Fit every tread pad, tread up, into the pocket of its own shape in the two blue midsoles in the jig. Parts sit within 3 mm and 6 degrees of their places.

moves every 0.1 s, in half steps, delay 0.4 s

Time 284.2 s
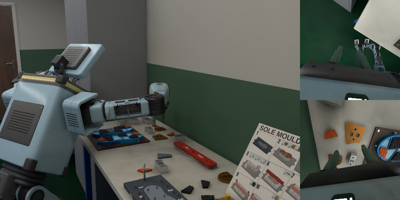C512 R518624675500600500435499424068e506578600 L355615722500600500566500425043e281573736

R508528503
hold
hold
R500500500
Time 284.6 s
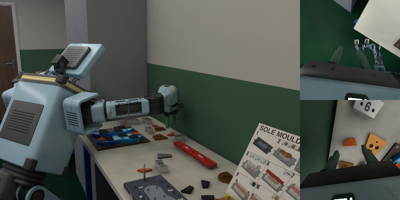C512 R531631679500600500445500417068e505579606 L355615722500600500566500425043e281573736

hold
R501506499
R501514499500498500500
R501522499
R500526500500498500500
R500524500500498500500
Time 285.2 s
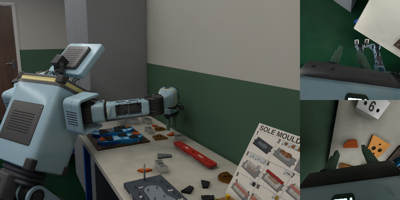C512 R532633679501600500445500416068e505580607 L355615722500600500566500425043e280573736

R500522500500498500500
R501518499
R500510500
R500504500
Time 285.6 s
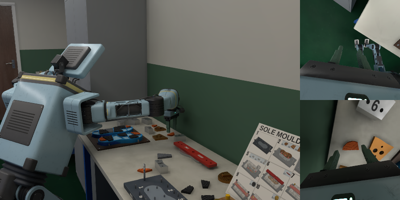C512 R532637679501600500446500416068e505582607 L355615722500600500566500425043e280573736

hold
R500500500500500500483
hold
hold
